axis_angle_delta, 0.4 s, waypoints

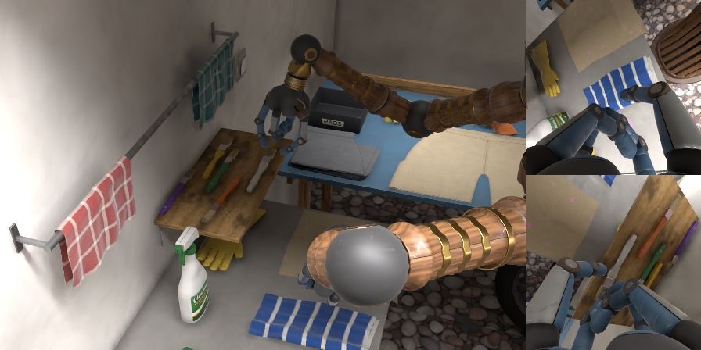R 746 -240 1197, 22 28 -93, 96 -24 16, 38, tips 0 -30 176, -27 0 110, 0 27 179, 15 0 140. L 487 140 1099, 14 -45 -88, -95 -30 0, 38, tips 0 30 175, -27 0 110, 0 -27 179, 12 0 140. Base. Camera 279 1205 2206, 27 -76 -59, -95 -32 -1

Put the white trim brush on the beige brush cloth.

right position: 3.2 1.6 -4.3; rotation: -0.82 0.29 0.50 22.3; gripper: 3.8; thumb: 0.0 0.0 0.0; index: 0.1 0.0 0.3; middle: 0.0 0.0 0.0; ring: 0.6 0.0 -1.0
left position: 0.0 0.1 0.0; gripper: 3.8; thumb: 0.0 0.0 0.0; index: 0.1 0.0 0.4; middle: 0.0 0.0 0.0; ring: 0.6 0.0 -1.1
base: 0.0 0.0 0.0
